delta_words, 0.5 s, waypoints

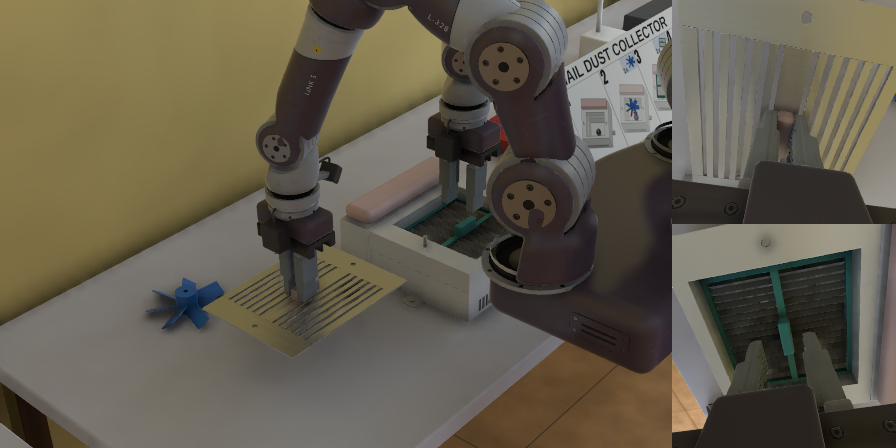R 149 799 1413, -1 100 0, -74 0 68, 34. L -82 826 1236, 1 100 1, -73 0 68, 13. Base. Camera 924, -2 51 86, 100 4 0

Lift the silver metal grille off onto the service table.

R right 0 tipaway 0 L left 32 down 73 near 27 tipleft 1 close 13 B500500500
